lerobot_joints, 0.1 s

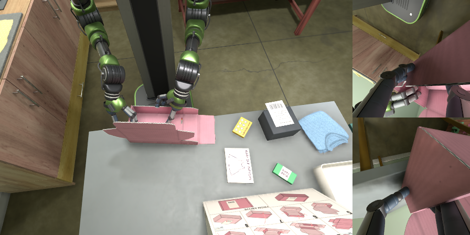R joints -18 -23 114 -32 -63 -50, 456 -129 36, 65 38 -66, -16 92 37, 7, tips 0 -11 143, 12 14 143, -12 11 146. L joints -16 -14 112 13 -66 -133, 390 14 46, -15 -63 -76, 90 23 -37, 68, tips 0 77 145, 12 -1 149, -12 -15 146. Torso joints 659. Base. Camera 843 67 819, -46 1 -89, 12 99 -5
{"right_j1.pos": -18.3, "right_j2.pos": -22.6, "right_j3.pos": 113.7, "right_j4.pos": -32.1, "right_j5.pos": -62.7, "right_j6.pos": -50.0, "right_grip.pos": 5, "right_thumb_x.pos": 0.0, "right_thumb_y.pos": -11.2, "right_thumb_z.pos": 143.0, "right_index_x.pos": 11.5, "right_index_y.pos": 14.3, "right_index_z.pos": 143.3, "right_middle_x.pos": -11.5, "right_middle_y.pos": 10.9, "right_middle_z.pos": 146.3, "left_j1.pos": -16.1, "left_j2.pos": -13.5, "left_j3.pos": 112.0, "left_j4.pos": 12.5, "left_j5.pos": -65.8, "left_j6.pos": -132.8, "left_grip.pos": 54, "left_thumb_x.pos": 0.0, "left_thumb_y.pos": 77.1, "left_thumb_z.pos": 144.8, "left_index_x.pos": 11.5, "left_index_y.pos": -0.8, "left_index_z.pos": 148.8, "left_middle_x.pos": -11.5, "left_middle_y.pos": -14.9, "left_middle_z.pos": 145.9, "t1.pos": 659.2, "forward.pos": 0.0, "left.pos": 0.0, "turn_left.pos": 0.0}

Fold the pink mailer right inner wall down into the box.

{"right_j1.pos": -17.4, "right_j2.pos": -22.9, "right_j3.pos": 114.2, "right_j4.pos": -31.3, "right_j5.pos": -60.9, "right_j6.pos": -51.0, "right_grip.pos": 0, "right_thumb_x.pos": 0.0, "right_thumb_y.pos": 8.0, "right_thumb_z.pos": 133.2, "right_index_x.pos": 11.5, "right_index_y.pos": 6.6, "right_index_z.pos": 140.3, "right_middle_x.pos": -11.5, "right_middle_y.pos": -11.6, "right_middle_z.pos": 133.7, "left_j1.pos": -15.3, "left_j2.pos": -11.9, "left_j3.pos": 108.7, "left_j4.pos": 13.8, "left_j5.pos": -68.5, "left_j6.pos": -131.9, "left_grip.pos": 52, "left_thumb_x.pos": 0.0, "left_thumb_y.pos": 79.5, "left_thumb_z.pos": 143.7, "left_index_x.pos": 11.5, "left_index_y.pos": 4.7, "left_index_z.pos": 146.4, "left_middle_x.pos": -11.5, "left_middle_y.pos": -11.1, "left_middle_z.pos": 144.6, "t1.pos": 658.3, "forward.pos": 0.0, "left.pos": 0.0, "turn_left.pos": 0.0}
